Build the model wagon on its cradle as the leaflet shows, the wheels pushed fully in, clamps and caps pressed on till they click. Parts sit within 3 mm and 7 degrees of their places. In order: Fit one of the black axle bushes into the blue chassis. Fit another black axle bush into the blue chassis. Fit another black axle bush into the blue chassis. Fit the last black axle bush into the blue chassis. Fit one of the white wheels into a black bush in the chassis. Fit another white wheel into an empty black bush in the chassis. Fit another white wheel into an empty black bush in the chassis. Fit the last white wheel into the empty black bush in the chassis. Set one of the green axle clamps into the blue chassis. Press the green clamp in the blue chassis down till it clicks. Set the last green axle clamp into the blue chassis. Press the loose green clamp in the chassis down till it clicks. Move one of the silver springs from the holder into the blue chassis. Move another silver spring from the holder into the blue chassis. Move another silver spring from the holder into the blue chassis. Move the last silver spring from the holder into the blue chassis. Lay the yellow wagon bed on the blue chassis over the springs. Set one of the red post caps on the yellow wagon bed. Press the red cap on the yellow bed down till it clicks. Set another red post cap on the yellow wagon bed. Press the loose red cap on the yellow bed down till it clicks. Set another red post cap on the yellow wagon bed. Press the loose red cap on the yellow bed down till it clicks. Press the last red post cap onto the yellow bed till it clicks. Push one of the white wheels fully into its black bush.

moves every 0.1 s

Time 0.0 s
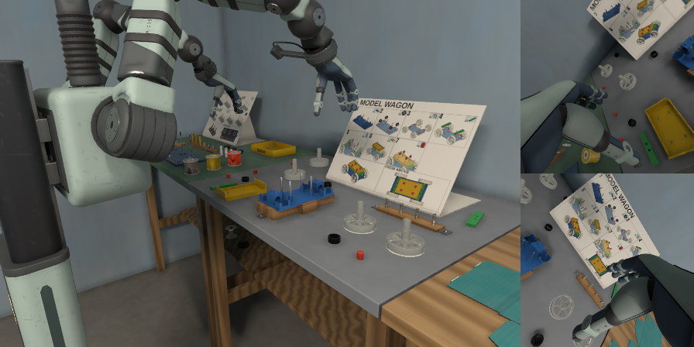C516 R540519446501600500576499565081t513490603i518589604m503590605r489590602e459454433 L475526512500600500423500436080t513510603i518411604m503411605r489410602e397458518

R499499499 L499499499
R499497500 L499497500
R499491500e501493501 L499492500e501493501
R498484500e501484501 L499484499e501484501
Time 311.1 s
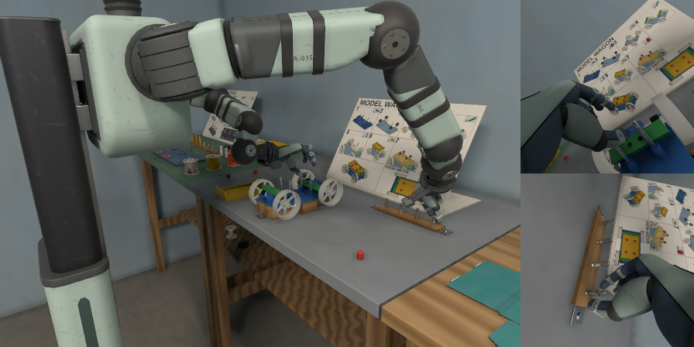C516 R599583440541591507495495600011t513523605i513556606m505537562r491533555e545487385 L532565489560577521440561448035t512482604i518439605m504428596r490439591e465517523

L498499501499499499500m500497501r500496501
L498499500r500497501
L498500500499499500500r500498501
L499500500499498499500m500499501r500498501
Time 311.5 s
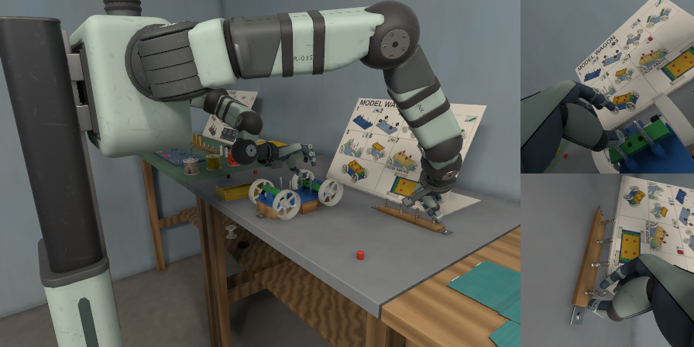C516 R599583440541591507495495600011t513523605i513556606m505537562r491533555e545487385 L532565489560577521441560446037t512482604i518439605m504426597r490435592e464518523

hold
Lm500499501r500499501
Lm500499501r500499501
hold
Lm500499501r500499501
L498500500m500499501r500499501
L499505501m500498501r500499501
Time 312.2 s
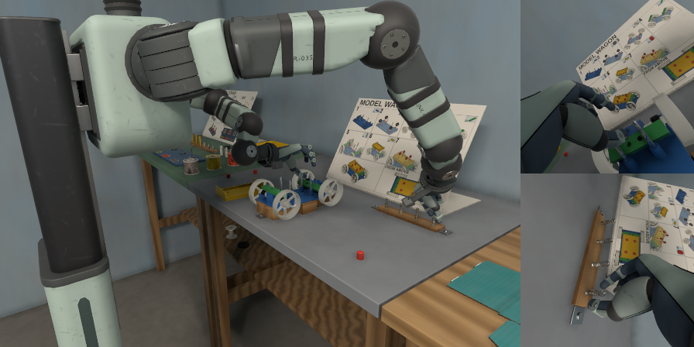C516 R599583440541591507495495600011t513523605i513556606m505537562r491533555e545487385 L532566489560577521442561445038t512482604i518439605m504424599r490432594e464518523

L499511502r500499501
L499514501r500499501
L499514500m499499501r500499501
L499512500r500499501
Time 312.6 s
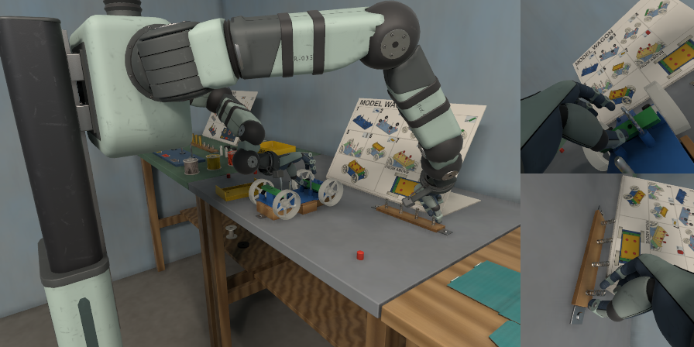C516 R599583440541591507495495600011t513523605i513556606m505537562r491533555e545487385 L532572489561577521442560445039t512482604i518439605m504422600r490431595e467516520

L498510501m500499501r500498501
L498507500m500498501
L498504500r500498501
L498502500m500498501
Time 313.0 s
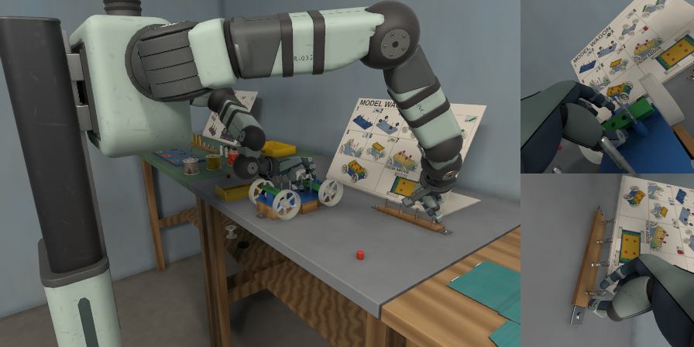C516 R599583440541591507495495600011t513523605i513556606m505537562r491533555e545487385 L532575489560577521442560445040t512482604i518439605m504420601r490429597e469516518

Lm500498501
Lr500499501
Lm500498501r500499501
Lr500498501
Lm500498501
Lm500498500r500498501
L499501500500499500500m500498500
L499501499m500498500r500498501
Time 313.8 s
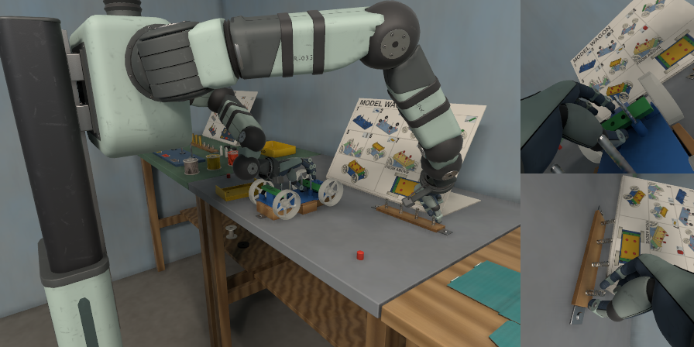C516 R599583440541591507495495600011t513523605i513556606m505537562r491533555e545487385 L532575489560577521442560445042t512482604i518439605m503416603r490425599e469516518

Lr500498501
hold
L499500500m500499501r500498500
Lr500498500
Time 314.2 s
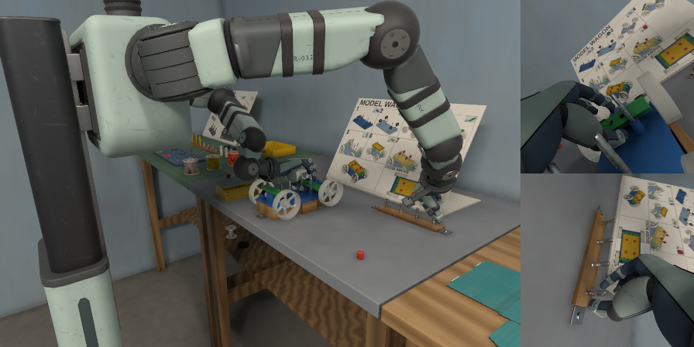C516 R599583440541591507495495600011t513523605i513556606m505537562r491533555e545487385 L532576489560577521442560445043t512482604i518439605m503414603r490423599e469517517

Lm500499501
L498499500t500498500i500503500m500498500
Lt500493500i500502500m500498500r500499501
Li500502500m500498500
Lt500493500i500502500r500499501
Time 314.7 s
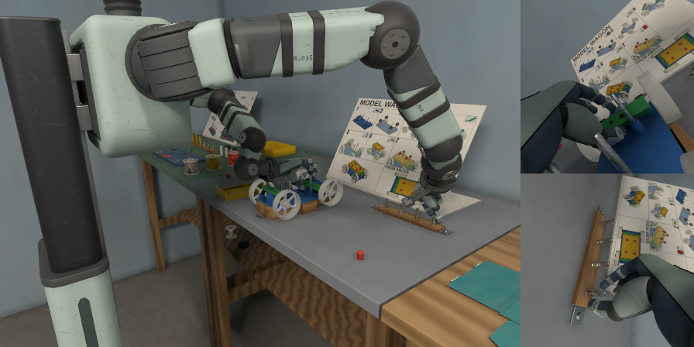C516 R599583440541591507495495600011t513523605i513556606m505537562r491533555e545487385 L532576489560577521442560445038t512477605i518441605m503412604r490421600e469517517

Lt501492499i500502500m500499500r500498500
Lt501490498i500502500m500499500
Lt501490498i500502500r500498500
Lt501491498i500502500m500499500
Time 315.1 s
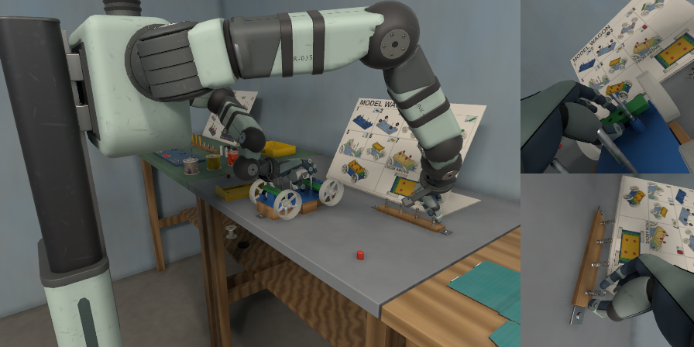C516 R599583439541591507495495600011t513523605i513556606m505537562r491533555e545487385 L532576489560577521442560445032t513472604i518443606m503411604r490419600e469517517

Lt502491498
Li501502500r500499500
Lm500499500
hold
Lt500493498
Lm500498501r500498501
Lt500494498
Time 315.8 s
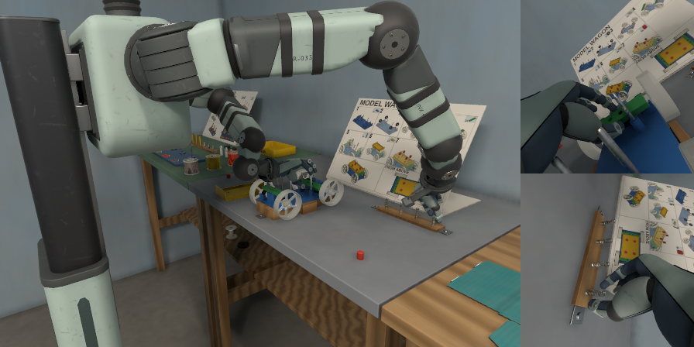C516 R599583439541591507495495600011t513523605i513556606m505537562r491533555e545488385 L531576489560577521442560445032t513471604i519442606m503409604r490417601e469517517

L499499500t500495499
Lt500496499m500498500r499498500
L498499500r499497500
Lt499498499
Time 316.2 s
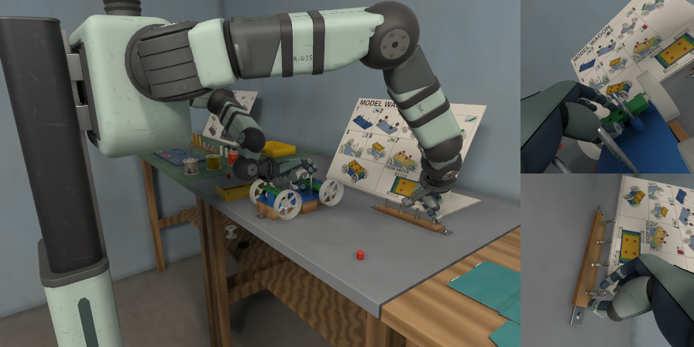C516 R599583440541591507495495600011t513523605i513556606m505537562r491533555e545488385 L531576489560577521442560445034t513471604i519442606m503407605r489414601e469518518

L498499499
hold
Lr500498500
Lt501498499
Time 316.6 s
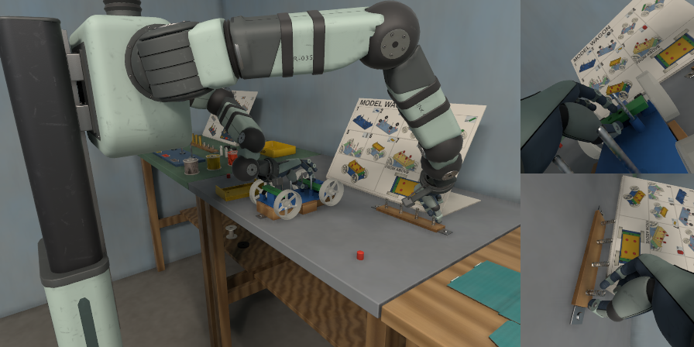C516 R599583440541591507495495600011t513523605i513556606m505537562r491533555e545487385 L531576488560577522443560445032t512470604i519444606m503406605r489413601e469518518

Lt501499499r500498500
Lr500498500
Lt501498499r500498500
Lt501497499r500498500
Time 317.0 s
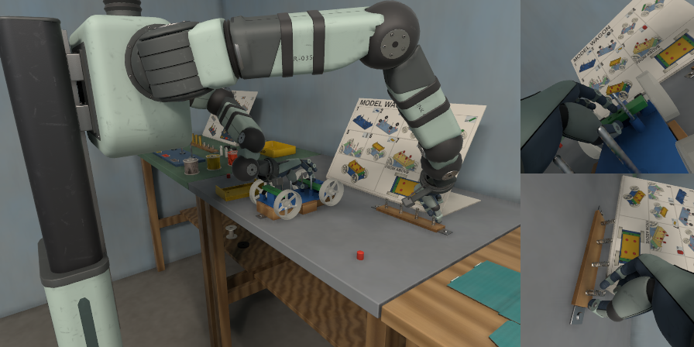C516 R599583440541591507495495600011t513523605i513556606m505537562r491533555e545487385 L531576488560577522443560445031t513469603i519444606m503406605r489410601e469518518

Lt501496499r500498500
Lt502496499r500498500
Lt502496499r500498500
hold
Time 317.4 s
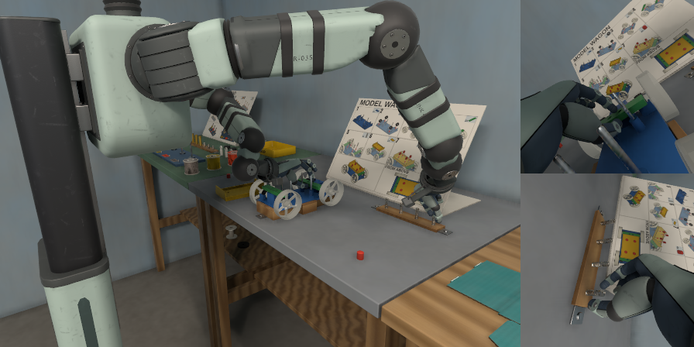C516 R599583440541591507495495600011t513523605i513556606m505537562r491533555e545487385 L531576488560577521442560445029t514468602i519444606m503406605r489407601e469518518

L498499500
L498499499t501498500
L498499499t501499500
L497499499t501501501
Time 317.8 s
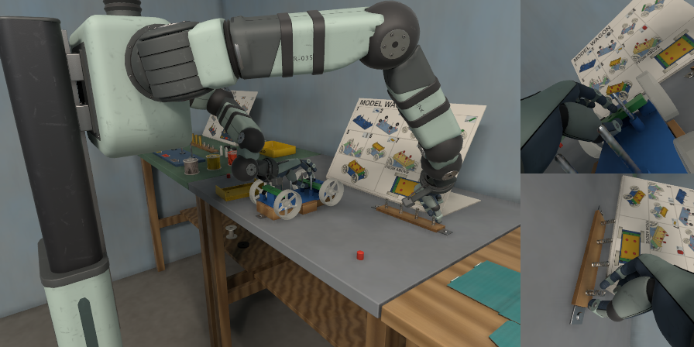C516 R599583440541591507495495600011t513523605i513556606m505537562r491533555e545487385 L531576488560577522443560445029t515467603i519444606m503406605r489406601e468518518

L497500499t500502501
L497500499t499503501
Lt498502500
Lt498501500
hold
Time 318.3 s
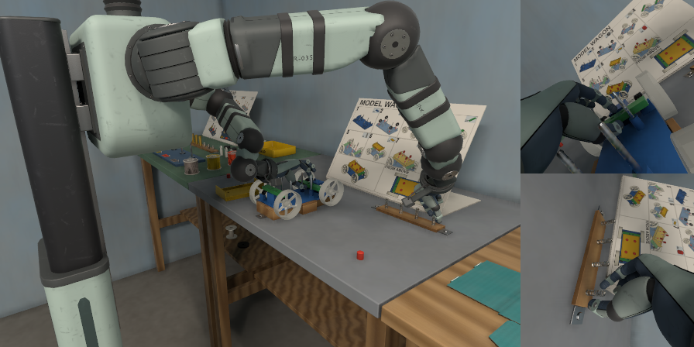C516 R599583440541591507495495600011t513523605i513556606m505537562r491533555e545487385 L530576488560577521443560445031t513470603i519444606m503406605r489406601e468519518

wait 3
L498499500
hold
hold
Li499498499
Li499496500
Li499495501
Li499495501
